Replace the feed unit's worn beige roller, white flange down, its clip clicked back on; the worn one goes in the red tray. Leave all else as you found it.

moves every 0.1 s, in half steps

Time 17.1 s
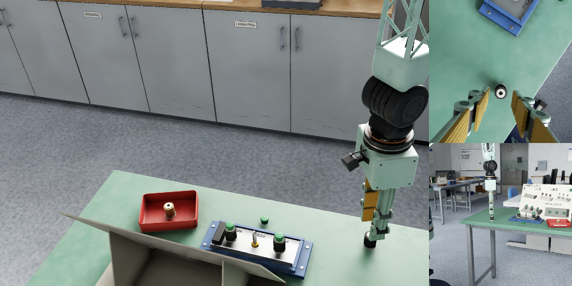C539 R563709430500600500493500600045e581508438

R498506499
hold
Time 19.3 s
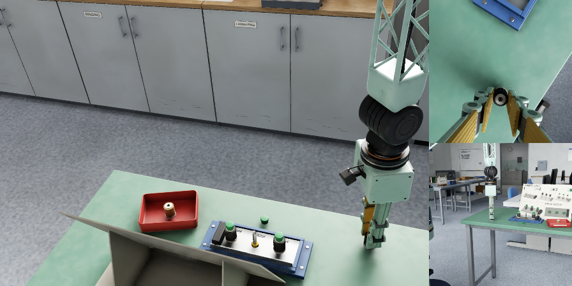C539 R563718430500600500496500600027e575516435

R499436502
R493416501
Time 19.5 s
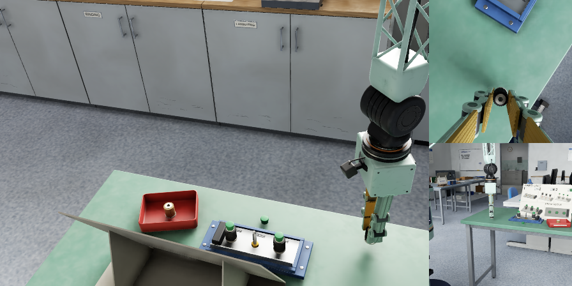C539 R563712430500600500496500600027e579510437

R472414501500504500500
R447430501501510498500
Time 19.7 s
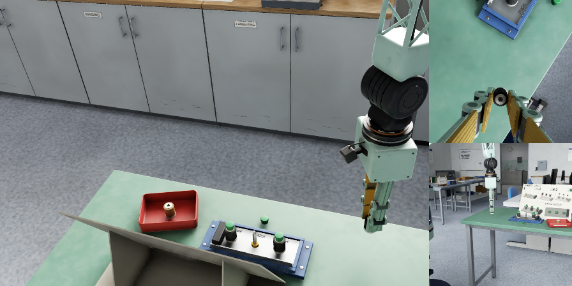C539 R561702430499600500497500600027e586502441

R418462503501514498500
R400482504501518498500
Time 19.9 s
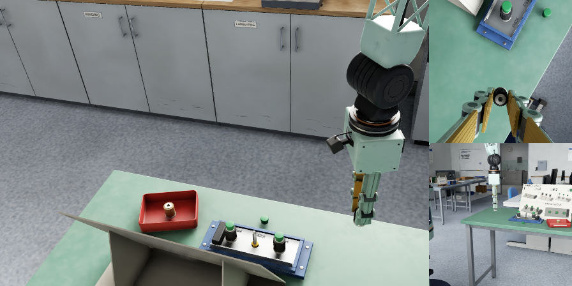C539 R553697430500600500501500600027e587500444

R389498503500520500500
R389502503501520503500
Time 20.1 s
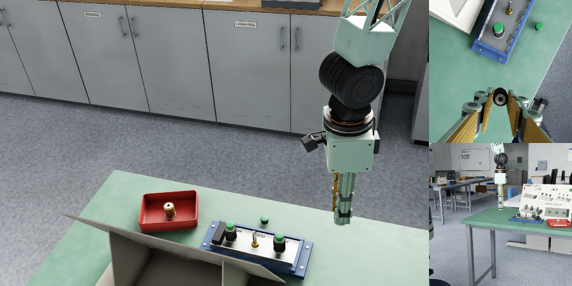C539 R541696430502600500509500600027e583503447

R390502505500518504500
R390502505499518506500
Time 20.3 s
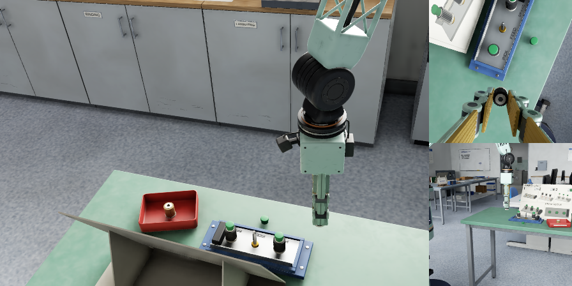C539 R530697431502600500516500599027e578507448

R391500504500520504500
R392502502500520504500
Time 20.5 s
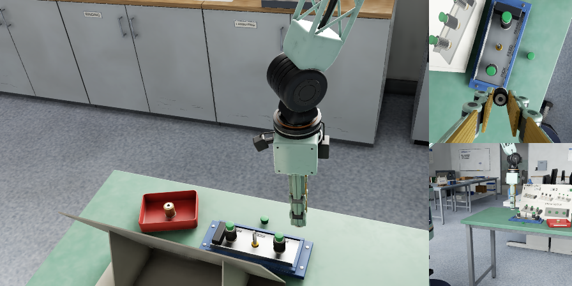C539 R519696431502600500523500597027e574511450

R398502503502518505500
R409504504502516505500
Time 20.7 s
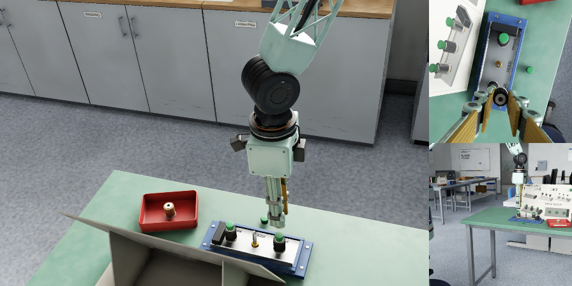C539 R507697431503600500529499596027e570515451

R428506502499512506500
R449514502500508504500
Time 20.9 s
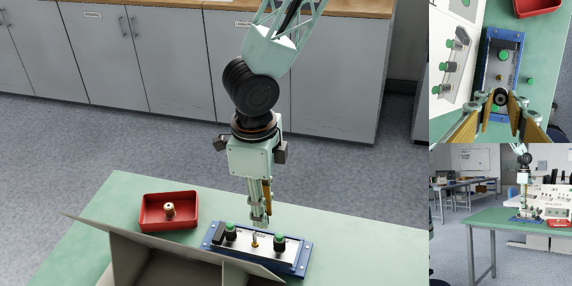C539 R499697432502600500534499594027e567519452

R474520502500504504500
R490524501500502504500
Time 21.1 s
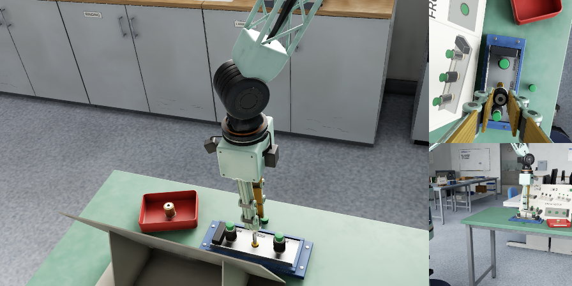C539 R496699432502600500536499593027e565522452

hold
R500504500
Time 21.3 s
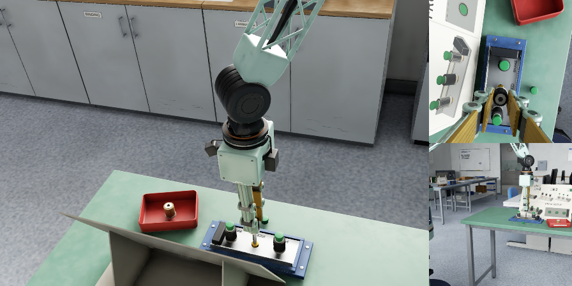C539 R496701432500600500536500593027e564522452

hold
hold
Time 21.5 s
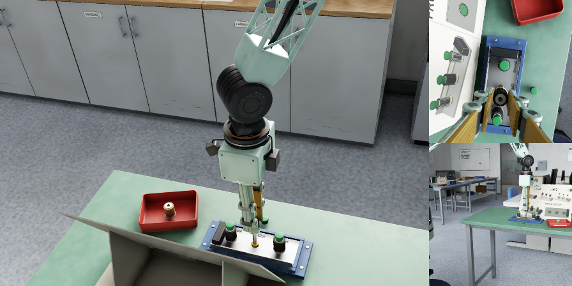C539 R496701432500600500536500593027e564522452

hold
R500504500
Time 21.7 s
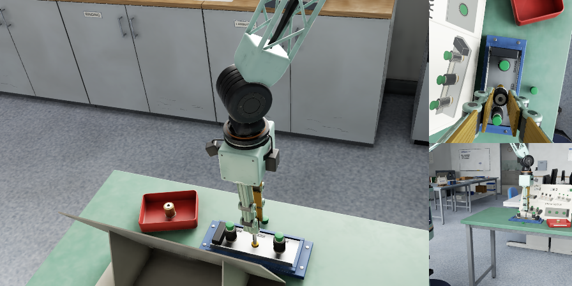C539 R496701432500600500536500593027e564522452

R502508501
R502510501
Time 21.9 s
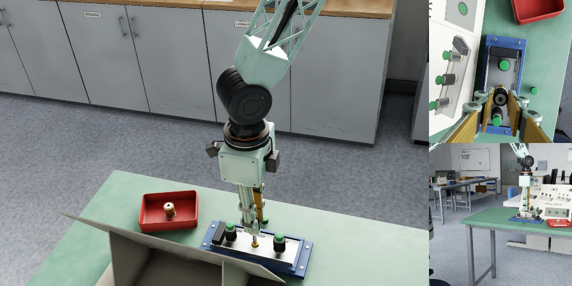C539 R496702432500600500536500593027e564523452

R501510498
R501510498
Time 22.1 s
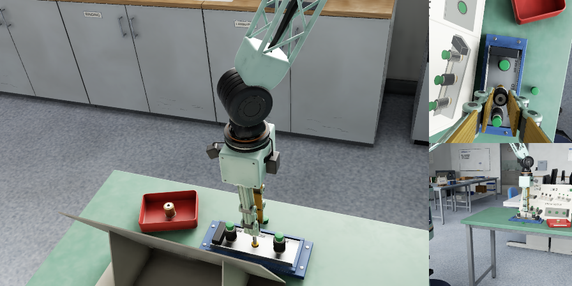C539 R496703432500600500536500593027e564523452

R500512500
R500510500
